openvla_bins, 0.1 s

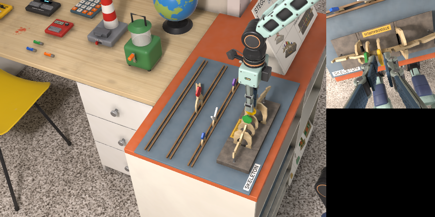R 282 -15 1497, 9 68 73, 47 -67 57, 16. Base. Camera 1277, -9 -68 -73

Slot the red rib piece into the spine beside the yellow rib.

123 121 125 129 135 135 30 128 128 128
